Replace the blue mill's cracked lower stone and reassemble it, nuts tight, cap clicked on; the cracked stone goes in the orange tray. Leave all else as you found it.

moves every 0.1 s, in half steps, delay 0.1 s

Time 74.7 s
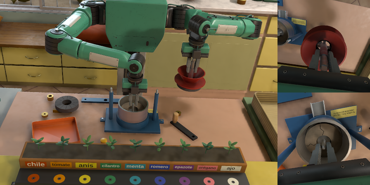C534 R513728564500600501600500504016e423663589 L575680570500600500600500503022e646647626

R499530503
R497526503
R497520503e502504499
R499510503e504502499 Le496502495
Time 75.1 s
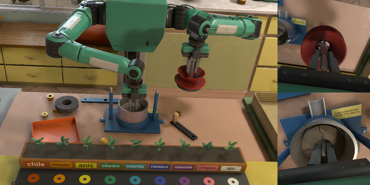C534 R513734564500600501600500504016e424666589 L575680570500600500600500503022e646647626

R499502503500500500513
hold
hold
hold
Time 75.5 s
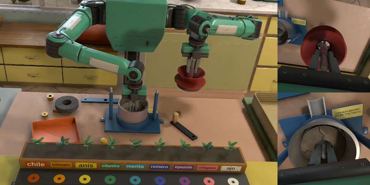C534 R513736564500600501600500504016e424666589 L575681570500600500600500503022e646647626

hold
hold
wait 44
R499494503
R499478503
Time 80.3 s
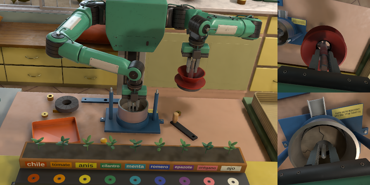C534 R513736564500600501600500504024e424666589 L575680570500600500600500503022e646647626

R499458503
R499438503
R499430503
R497428503
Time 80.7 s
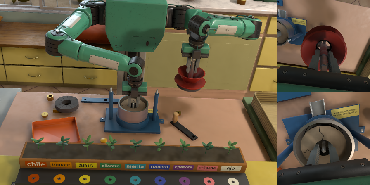C534 R513731564500600501600500504024e423663589 L575681570500600500600500503022e646647626

R497428503
R497428503
R496426501
R487416498
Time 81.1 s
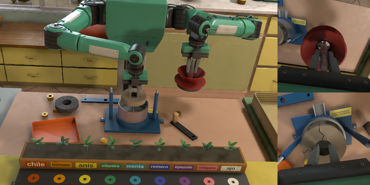C534 R513714564500600501600500504024e423656589 L575680570500600500600500503022e646647626

R473408494
R447420483
R420442473e448476521
R404468467e438490524
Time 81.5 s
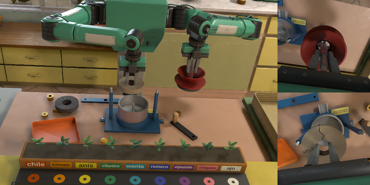C534 R508697562500600501600500504024e419648592 L575680570500600500600500503022e646647626

R399484465e435500527
R399494465 Le497496499
R398494463498500501500
R399494465
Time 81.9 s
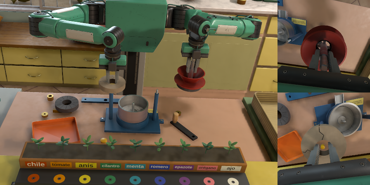C534 R486694553500600501600500504024e404647597 L575681570500600500600500503022e646647626

R397494465
R399494465
R399496465
R401500464
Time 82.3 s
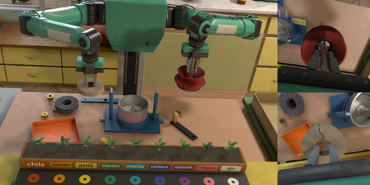C534 R464693544500600500600500504024e392649604 L575680570500600500600500503022e646647627

R401506466e472506519
R406522469e474510519
R413538471
R430562476
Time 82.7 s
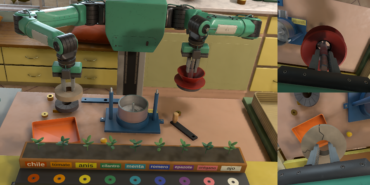C534 R443697536500600500600500504024e384651609 L575680570500600500600500503022e646647626

R448580481
R469594489
R484598497
R494598502
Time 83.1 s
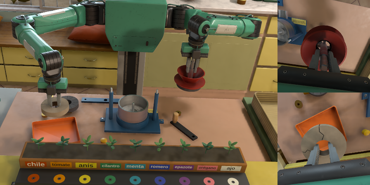C534 R431714531500600500600500504024e381660611 L575680570500600500600500503022e646647626

R501590504
R503568503
R503542503
R501518504
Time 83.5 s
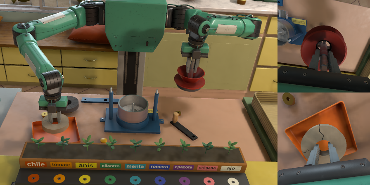C534 R430735530500600500600500505024e381668611 L575680570500600500600500503022e646647626

hold
hold
hold
R497506497
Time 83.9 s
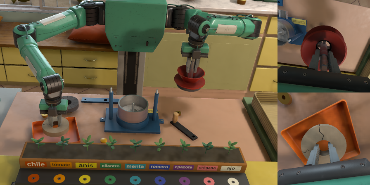C534 R430738531500600500600500504024e381670611 L575680570500600500600500503022e646647626

R495520491e515506487
R496530493
R499528498
R501524504
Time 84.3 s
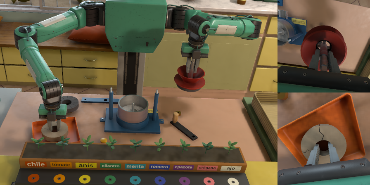C534 R429743529500600500600500504024e383671609 L575681570500600501600500503022e646647626

R501514504
R501504502
hold
hold
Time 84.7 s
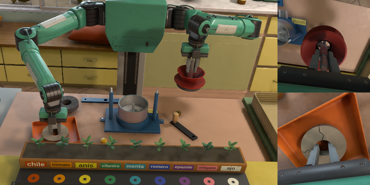C534 R430747529500600500600500505024e383673609 L575680570500600500600500503022e646647626

R499496503
R499496503500500500490
R499496503500502500490
R499496503500502500490
hold
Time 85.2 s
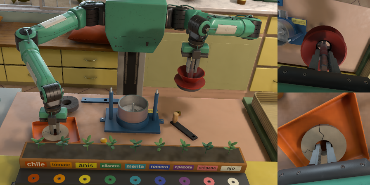C534 R430747529500600500600500504014e383673609 L575680570500600500600500503022e646647626

R501494504
R501480504
R499462504
R499440511500500500503
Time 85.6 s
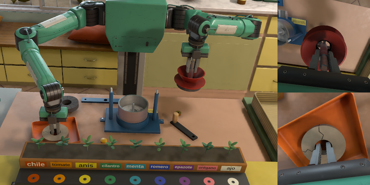C534 R430746529500600500600500504014e383672609 L575680570500600500600500503022e646647626

R500428521
R504440547
R506460572
R505480589
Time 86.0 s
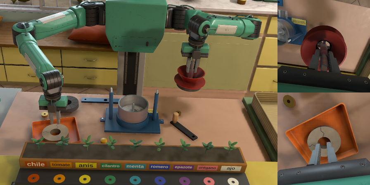C534 R430733534500600500600500504017e379667613 L575680570500600500600500503022e646647626

R505492597500500500500e456490547
R507498601
R509498602
R508502605
